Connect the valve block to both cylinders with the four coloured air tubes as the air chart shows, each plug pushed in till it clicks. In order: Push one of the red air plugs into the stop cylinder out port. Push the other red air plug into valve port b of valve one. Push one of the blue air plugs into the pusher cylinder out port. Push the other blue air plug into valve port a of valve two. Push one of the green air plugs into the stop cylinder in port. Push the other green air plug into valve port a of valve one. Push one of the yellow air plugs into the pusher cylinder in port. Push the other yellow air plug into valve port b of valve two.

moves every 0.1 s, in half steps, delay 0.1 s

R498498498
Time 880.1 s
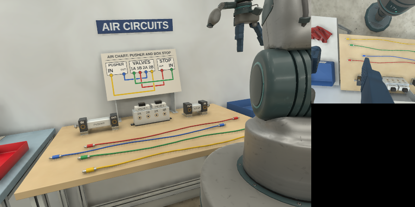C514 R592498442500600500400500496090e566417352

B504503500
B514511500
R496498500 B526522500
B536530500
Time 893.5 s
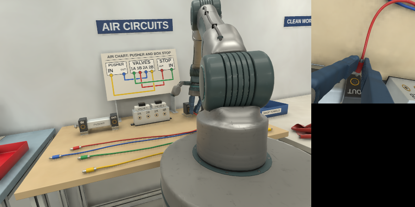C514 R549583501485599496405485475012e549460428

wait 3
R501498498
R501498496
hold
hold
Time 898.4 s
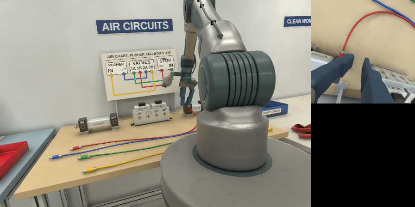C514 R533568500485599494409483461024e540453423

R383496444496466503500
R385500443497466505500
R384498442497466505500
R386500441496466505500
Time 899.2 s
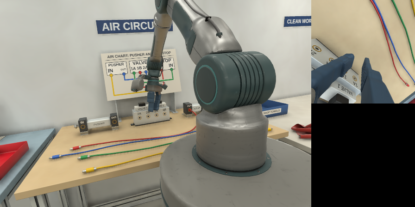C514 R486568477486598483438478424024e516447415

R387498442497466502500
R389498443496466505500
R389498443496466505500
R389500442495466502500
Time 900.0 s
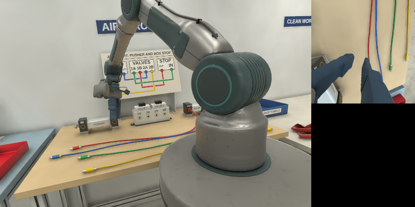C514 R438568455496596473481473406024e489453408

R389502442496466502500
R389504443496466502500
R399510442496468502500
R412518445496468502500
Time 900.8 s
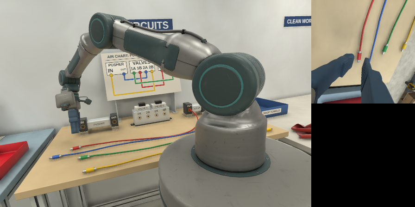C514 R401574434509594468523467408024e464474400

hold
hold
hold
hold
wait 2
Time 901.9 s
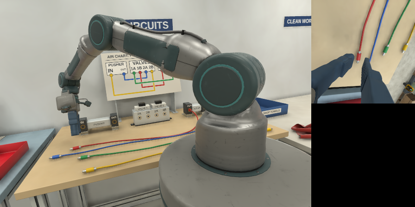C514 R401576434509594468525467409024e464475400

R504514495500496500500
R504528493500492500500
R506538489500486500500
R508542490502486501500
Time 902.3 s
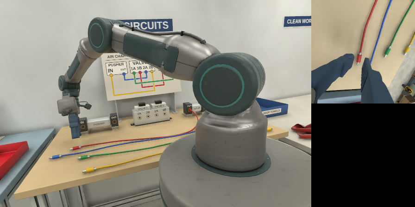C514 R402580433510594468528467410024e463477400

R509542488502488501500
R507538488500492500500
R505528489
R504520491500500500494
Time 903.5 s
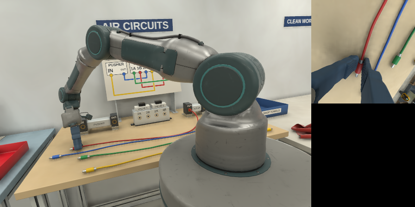C514 R403592431512595470536468412012e461482400

hold
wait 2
R501478498500512500500
R503450499502526501500
R513416510504542502500
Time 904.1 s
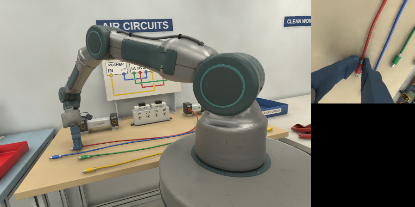C514 R403592431512595470533467411012e461481400

R533402520506552502500
R567416538506558501500
R595444552506558499500
R614474560504558498500
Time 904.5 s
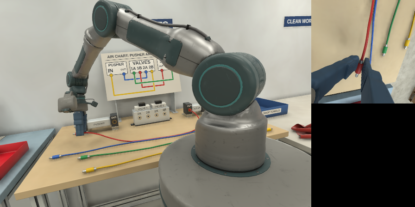C514 R409575435500596472501472404012e471463400

R617490562506558498500
R618496560506558497500
R620496561505558496500
R621496563507558495500
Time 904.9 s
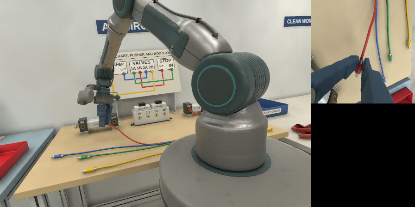C514 R433572448490597477461475411012e487451404

R620498563506558494500
R619496561505558494500
R621498562505558493500
R621500564504558493500
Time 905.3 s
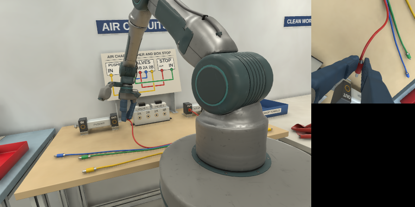C514 R457572461484598486428479434012e501445407

R615506567505558494500
R596524570503548495500
R570540568503534495500
R535546556501518496500
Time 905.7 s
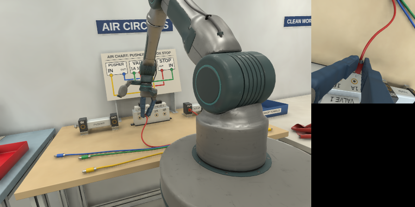C514 R480574475484599494407483468012e513445413

R508538536
R498520516
R497506503
hold
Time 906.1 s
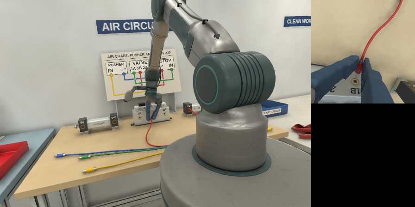C514 R484582483485599495404484475012e514452420

hold
hold
hold
R499496504
R497494512
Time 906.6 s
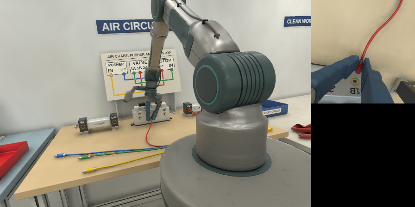C514 R484582483485599496404485475012e514452420

R498496514
R498498514
R499498512
R497496512
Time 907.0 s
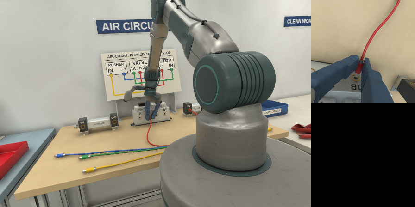C514 R483582486485599495404485475012e513454421

R499496512
R496496515
R495496519
R495496517
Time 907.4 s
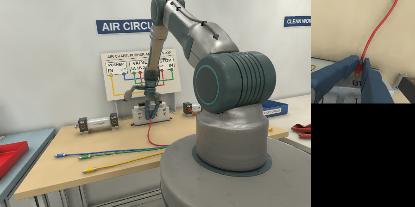C514 R482582489485599495404485475012e513456422

R495498517
hold
R499498504
R501498498
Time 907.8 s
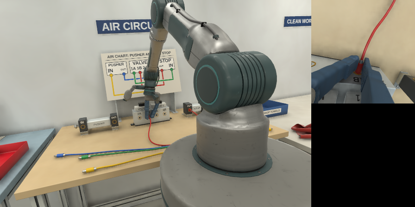C514 R482582490485599495404485475012e513458423

R502496494
R502496492
hold
hold
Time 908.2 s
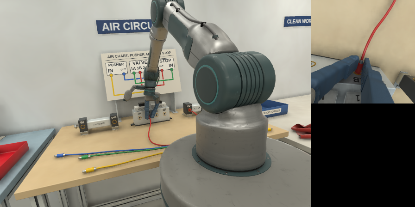C514 R482582490485599496404485475012e513456422

R501496496
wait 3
R503496497500500500511
hold
hold
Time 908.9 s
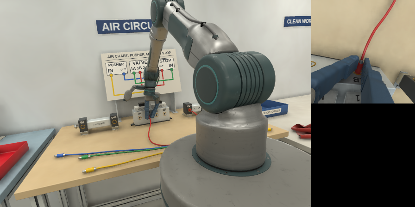C514 R482582490485599496404485475018e513456422

hold
R503488497
R504468495
R494448486502496501500
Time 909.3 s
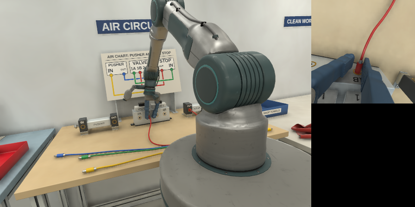C514 R482581490485599496404485475023e513456422

R465436468499488502500
R434438448499478504500
R410456434499468504500
R398476424497462503500
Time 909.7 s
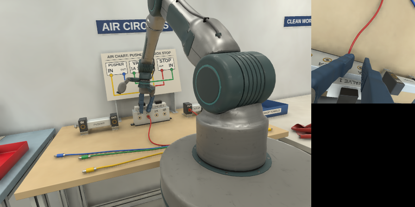C514 R473569483484599494408483465023e511449416

R393492420496458505500
R393496420497458505500
R394498421496458507500
R394498421495458506500
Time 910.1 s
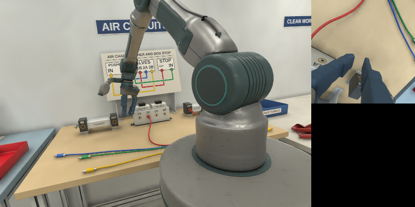C514 R451568467485598488423481440023e501447409

R394498421495458506500
R393500420496458504500
R395500421495458504500
R394500421493458505500
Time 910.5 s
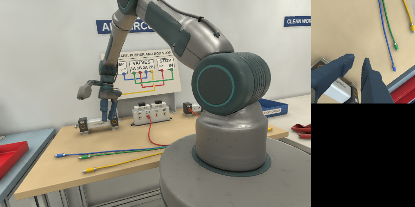C514 R429568451487597481445477420023e489449404

R396498421493458504500
R397500420495458503500
R398502421494458502500
R401508421492458502500
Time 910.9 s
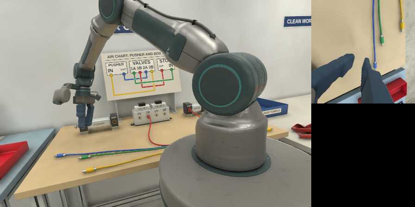C514 R407569435493596474471473408023e475457398

R408514425493458504500
R425522433494462503500
R454528451496470502500
R482528470498480502500
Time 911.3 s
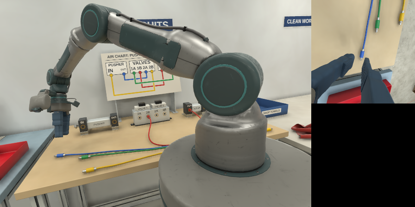C514 R389573421500595469498469405023e462469393

R497516488498490502500
hold
hold
hold
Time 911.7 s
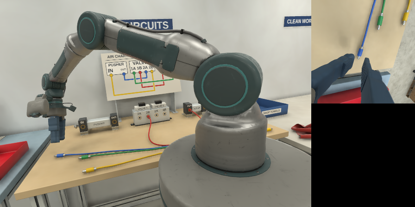C514 R387576419502594467505467406023e459474393

R510508497
R517522493
R521534492
R521540490
R517542487
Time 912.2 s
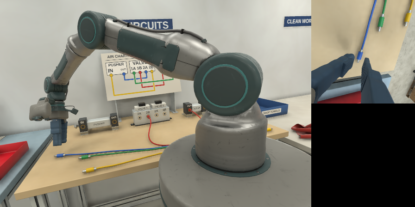C514 R389580418502594467505467406023e459474393

R513542487502502500500
R507534487
R505526488500500500494
R503514492
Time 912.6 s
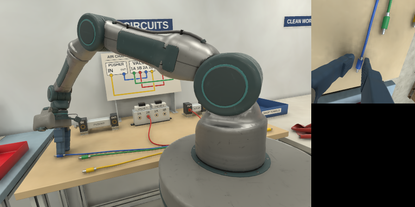C514 R392589416502595468504468405023e458476393

R502506496
R502502498
R502502498
R502502498
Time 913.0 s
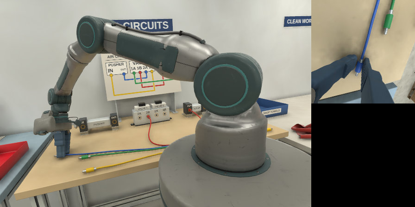C514 R392592415502595467505467406017e458477393

R502502496
R502502496500500500483
hold
hold
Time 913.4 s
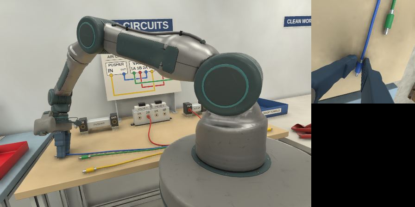C514 R392592415502595468505468405017e458477393

R502502496
hold
hold
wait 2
R502482498502512500500
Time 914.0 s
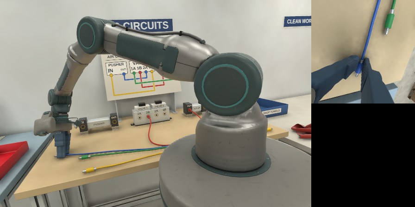C514 R392592415502595468505468406012e458478393

R502460500504524500500
R508428508506538500500
R518412518506548500500
R537416541506552500500
